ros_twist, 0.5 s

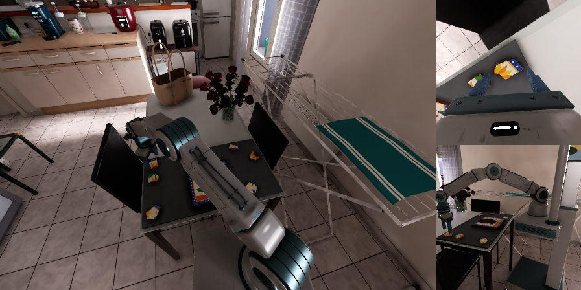R 541 470 804, -1 0 -100, 98 -22 -1, 81. Base. Camera 3 148 1491, 67 -3 -74, -4 -100 0

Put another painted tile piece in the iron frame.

twist: {linear: {x: 0.003, y: 0.005, z: -0.004}, angular: {x: -0.01, y: 0.00, z: 0.03}}
gripper: {position: 0.081}
cmd_vel: {linear: {x: 0.000, y: 0.000}, angular: {z: 0.000}}
